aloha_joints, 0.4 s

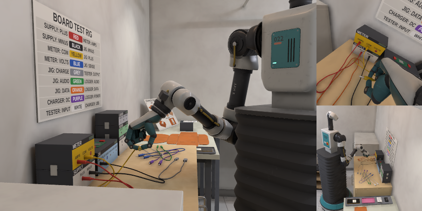R joints -6 11 129 -8 -88 50, 387 -305 981, 15 16 -98, 73 -68 0, 0, tips 17 36 106, 18 56 108, 7 45 63, -10 43 56, -22 42 51. Torso joints 449. Base. Camera 823 428 1198, -57 -82 -8, -82 57 -1
[-0.113, 0.198, 2.248, -0.141, -1.539, 0.868, 0.00, 0.017, 0.036, 0.106, 0.018, 0.056, 0.108, 0.007, 0.045, 0.063, -0.010, 0.043, 0.056, -0.022, 0.042, 0.051, 0.449, 0.000, 0.000, 0.000]

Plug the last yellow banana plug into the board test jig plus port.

[-0.120, 0.190, 2.178, -0.328, -1.530, 1.332, 0.00, 0.018, 0.040, 0.104, 0.020, 0.051, 0.106, 0.007, 0.045, 0.063, -0.010, 0.043, 0.056, -0.022, 0.042, 0.051, 0.449, 0.000, 0.000, 0.000]
